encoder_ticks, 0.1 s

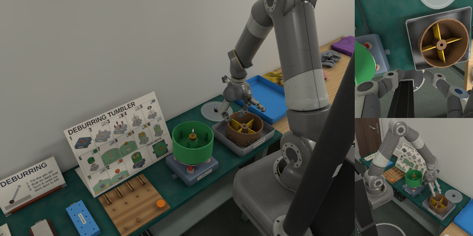R joints 4 25 -12 122 -5 39 67, 490 -124 1006, -1 -4 -100, -10 -99 4, 40, tips 0 -33 175, 30 124 157, 0 30 178, -30 124 157. Torso joints 867. Base. Camera -245 574 1812, 67 -38 -64, -50 -87 -1
2091,2332,1909,3435,1988,2493,2812,40,0,-33,175,30,124,157,0,30,178,-30,124,157,867,0,0,2048

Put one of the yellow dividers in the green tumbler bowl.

2189,2373,1946,3418,1972,2440,2662,40,0,-33,176,30,123,158,0,31,178,-30,123,158,866,0,0,2048
